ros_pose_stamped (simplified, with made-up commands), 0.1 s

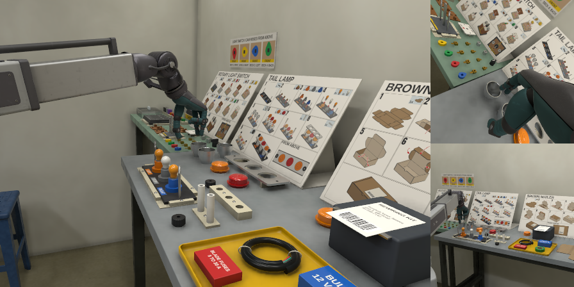R 654 512 86, 1 0 -100, 77 64 0, 66, tips 15 7 122, 24 88 123, 6 88 123, -8 31 78, -18 32 70. Base. Camera 638 -459 282, 10 97 -23, 100 -9 3
pose: {position: {x: 0.6536, y: 0.5120, z: 0.0856}, orientation: {x: 0.426, y: 0.905, z: 0.000, w: 0.004}}
gripper: {position: 0.0660}
thumb: {thumb_x: 0.0150, thumb_y: 0.0072, thumb_z: 0.1219}
index: {index_x: 0.0236, index_y: 0.0883, index_z: 0.1230}
middle: {middle_x: 0.0062, middle_y: 0.0882, middle_z: 0.1227}
ring: {ring_x: -0.0083, ring_y: 0.0314, ring_z: 0.0780}
little: {little_x: -0.0182, little_y: 0.0320, little_z: 0.0699}
base: {forward: 0.0000, left: 0.0000, turn_left: 0.000}

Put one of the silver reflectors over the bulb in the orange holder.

pose: {position: {x: 0.6768, y: 0.5448, z: 0.0730}, orientation: {x: 0.382, y: 0.924, z: 0.004, w: 0.002}}
gripper: {position: 0.0658}
thumb: {thumb_x: 0.0149, thumb_y: 0.0078, thumb_z: 0.1220}
index: {index_x: 0.0237, index_y: 0.0884, index_z: 0.1230}
middle: {middle_x: 0.0062, middle_y: 0.0884, middle_z: 0.1227}
ring: {ring_x: -0.0085, ring_y: 0.0312, ring_z: 0.0776}
little: {little_x: -0.0181, little_y: 0.0321, little_z: 0.0706}
base: {forward: -0.0002, left: 0.0001, turn_left: 0.000}
